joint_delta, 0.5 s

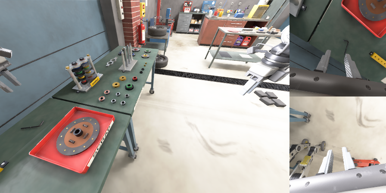R joints 91 74 -80 95 -88 102 1, 420 -418 233, 0 0 -100, 35 -94 0, 24. L joints 97 66 -88 50 -93 99 -98, 454 587 229, 0 0 -100, -99 -15 0, 37. Torso joints 474. Base. Head 0 45. Camera 121 0 500, 71 0 -71, 0 -100 0

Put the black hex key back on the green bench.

R500500500499500500500500 L515474503478493516502500 B500500500
